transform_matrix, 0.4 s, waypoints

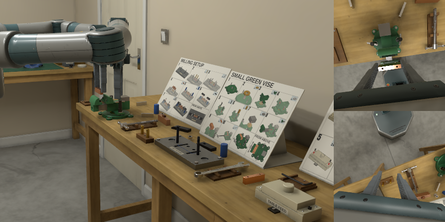R 525 -258 187, 0 0 -100, 50 87 0, 52. L 572 75 143, 0 0 -100, -1 -100 0, 75. Base. Camera -78 -1696 535, 48 84 -26, 87 -49 2
right matrix: -0.865 0.501 -0.003 0.525 0.501 0.865 0.001 -0.258 0.003 -0.001 -1.000 0.187; gripper: 0.052
left matrix: 1.000 -0.006 0.003 0.572 -0.006 -1.000 0.001 0.075 0.003 -0.001 -1.000 0.143; gripper: 0.075
base: 0.000 0.000 0.000

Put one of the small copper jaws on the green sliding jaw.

right matrix: -0.865 0.501 -0.002 0.524 0.501 0.865 -0.001 -0.258 0.001 -0.002 -1.000 0.188
left matrix: 1.000 -0.004 0.003 0.572 -0.004 -1.000 0.001 0.076 0.003 -0.001 -1.000 0.137; gripper: 0.065
